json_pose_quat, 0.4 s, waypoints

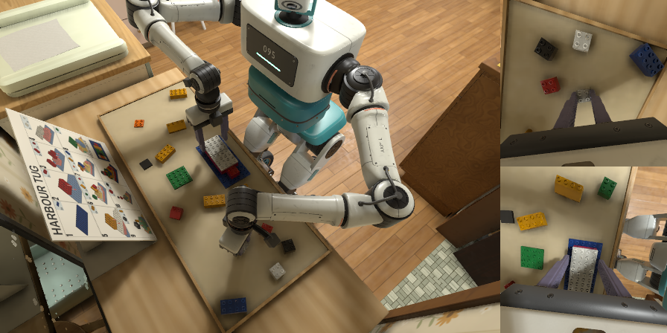R 349 -17 67, 0 0 -100, -100 8 0, 72. L 482 296 24, 0 0 -100, 94 35 0, 31. Base. Camera 638 489 816, -36 -40 -84, -77 64 2
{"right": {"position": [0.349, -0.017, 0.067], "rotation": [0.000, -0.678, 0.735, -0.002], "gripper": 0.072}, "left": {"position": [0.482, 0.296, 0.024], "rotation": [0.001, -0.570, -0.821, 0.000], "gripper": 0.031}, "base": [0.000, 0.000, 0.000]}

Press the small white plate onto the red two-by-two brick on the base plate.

{"right": {"rotation": [0.000, -0.677, 0.736, -0.001], "gripper": 0.038}, "left": {"position": [0.482, 0.296, 0.023], "rotation": [-0.003, -0.570, -0.821, 0.001], "gripper": 0.021}}
